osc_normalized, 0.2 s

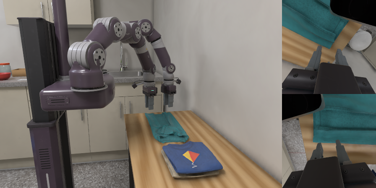R 353 203 72, 0 -1 -100, 22 -98 1, 38. L 479 239 70, 0 0 -100, -31 95 0, 40. Base. Camera 149 -914 421, 13 96 -23, 99 -14 -1

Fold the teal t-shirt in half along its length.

[-0.015, 0.121, -0.027, 0.001, 0.000, -0.186, 0.19, 0.000, -0.002, -0.010, -0.002, 0.001, -0.010, 0.14, 0.000, 0.000, 0.000]
